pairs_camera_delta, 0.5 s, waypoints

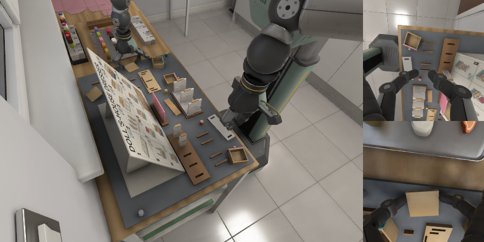R -254 -275 992, -5 59 81, 78 -48 40, 55, tips 0 -39 133, 23 103 129, 0 34 134, -23 103 129. L 153 7 571, -5 58 81, -88 35 -31, 16, tips 0 17 145, 23 -103 129, 0 -16 147, -23 -103 129. Base. Camera 1471, 5 -58 -81

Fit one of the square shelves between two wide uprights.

R: position x=+2 y=-1 z=+1 rotation rx=+0.4 ry=+0.4 rz=-0.3 grip=-18 thumb thumb_x=+0 thumb_y=+5 thumb_z=+3 index index_x=+0 index_y=-3 index_z=+3 middle middle_x=+0 middle_y=-6 middle_z=-2 ring ring_x=+0 ring_y=-3 ring_z=+2 | L: position x=+0 y=+0 z=+0 grip=-1 thumb thumb_x=+0 thumb_y=+0 thumb_z=+0 index index_x=+0 index_y=-1 index_z=+0 middle middle_x=+0 middle_y=+0 middle_z=+0 ring ring_x=+0 ring_y=+1 ring_z=+0 | base forward=+0 left=+0 turn_left=+0.0
